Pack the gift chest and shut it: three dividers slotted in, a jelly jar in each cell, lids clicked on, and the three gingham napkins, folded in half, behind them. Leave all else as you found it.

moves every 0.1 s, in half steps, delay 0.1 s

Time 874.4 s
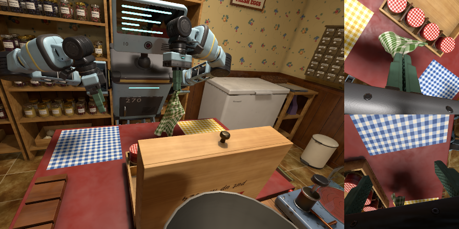C527 R439577399526596504465506594100e354550412 L510554404509596474426489433002e563534458

hold
hold
hold
hold
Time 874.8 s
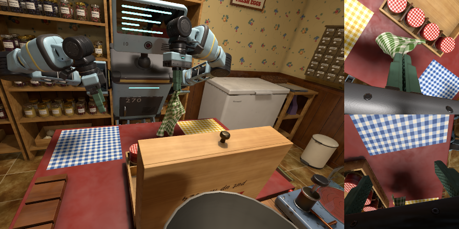C527 R439577399526596504465506594100e354550412 L510554404509596474427489433002e564534458

hold
hold
hold
hold
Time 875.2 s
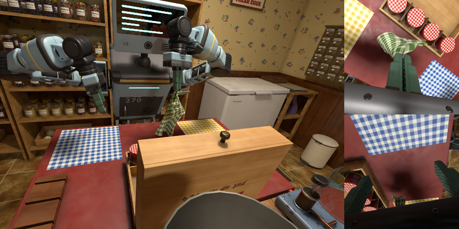C527 R439577399526596504465506594100e354550412 L510554404509596474427489433002e564534458

hold
hold
hold
hold
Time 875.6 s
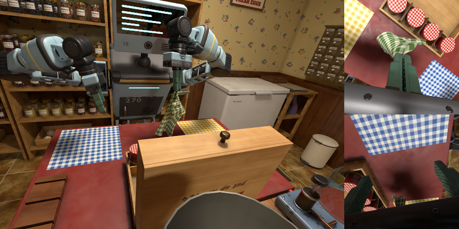C527 R439577399526596504465506594100e354550412 L510554404509596474427489433002e564534458

hold
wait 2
L498502493499502499500
L498504485496504496500
L496506475491506495500
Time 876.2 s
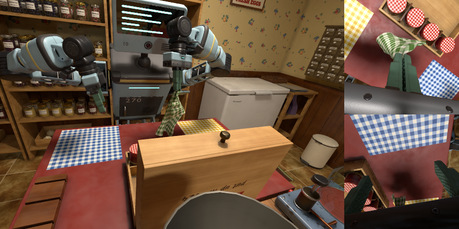C527 R439577399526596504465506594100e354550412 L510554403509596473426489433002e563534458

L493506466490510493500
L493508461487512491500
L491512459487512491500
L489518471488510492500
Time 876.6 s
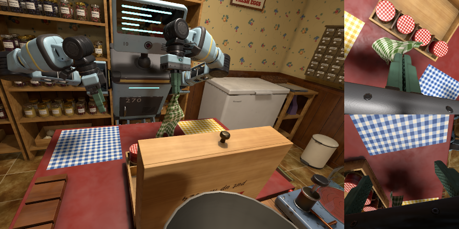C527 R439577399526596504465506594100e354550412 L509555396512593466421488440002e561535456

L485522486491506495500
L482528508494504497500
L481532526
L480530536501500501500
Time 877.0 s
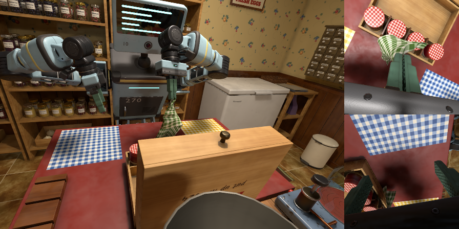C527 R439577399526596504465506594100e354550412 L506560393514590459418488445002e561537454

L476526543504500501500
L475520548507500501500
L476518549
L476520549506500503500
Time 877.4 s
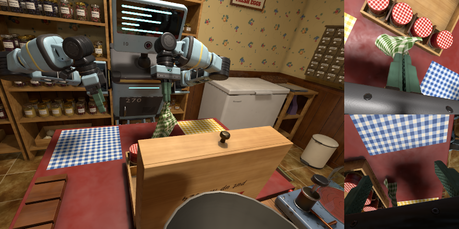C527 R439577399526596504465506594100e354550412 L501566402514591461418489445002e562538454

L476520549507500504500e499496501
L476524546509500502500
L479528543509500502500
L479532540507500504500
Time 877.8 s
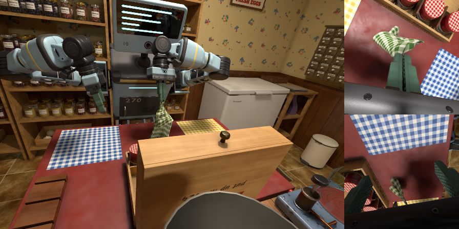C527 R439577399526596504465506594100e354550412 L496571413512593465418490444002e562538454

L479536540509498505500
L479536540510498507500
L477536539509498505500
L477538539510498504500
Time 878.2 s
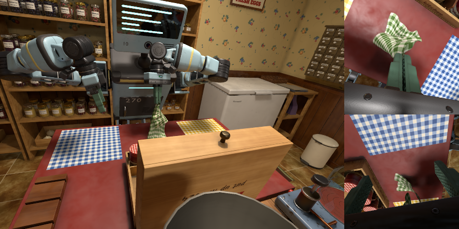C527 R439577399526596504465506594100e354550412 L491578422509595471419490442002e561541452

L479538538510498504500
L480540536509498505500
L483544533509498505500
L484546529507500504500
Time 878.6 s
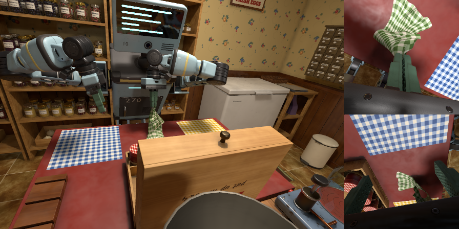C527 R439577399526596504465506594100e354550412 L486588431506597478420491440002e560545449

L483548525506500505500e494516492
L483548525506498505500e495520490
L484548526506498505500e494524489
L485548525507498504500e492526488
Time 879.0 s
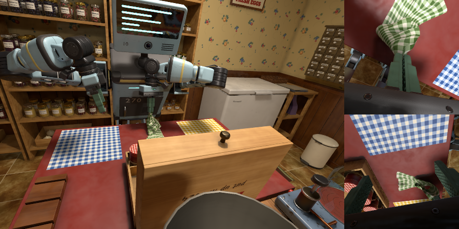C527 R439577399526596504465506594100e354550412 L483598437503598482421491439002e559549447

L484548523507498504500
L485544522504498504500
L487538520504500504500
L489528515503500503500
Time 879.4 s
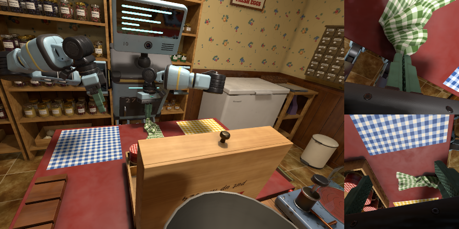C527 R439577399526596504465506594100e354550412 L479609442499599487422491437002e557556444

L493518510
L497508506501500501500
hold
hold
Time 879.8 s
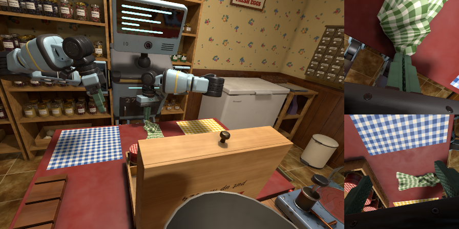C527 R439577399526596504465506594100e354550412 L478613444498599488423491437002e556558443

hold
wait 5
L500514500
L500524500499500499500
L499516501
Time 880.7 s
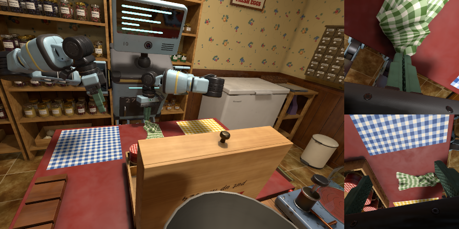C527 R439577399526596503465506594100e354550412 L478614444498599489423491437002e556559443

hold
L500500500
hold
hold
hold
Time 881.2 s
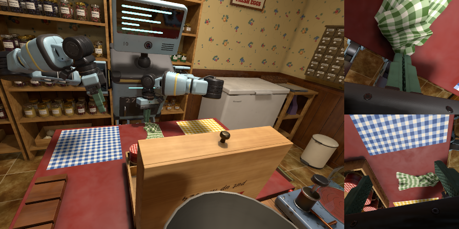C527 R439577399526596504465506594100e354550412 L478616444499599488423491437002e556560443

hold
hold
L500500500500498500528
hold
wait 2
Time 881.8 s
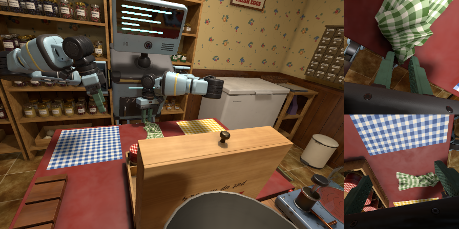C527 R439577399526596504465506594100e354550412 L478616444499599488423491437029e556559443

hold
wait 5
L501474501
L502452504501502501500
L500462503
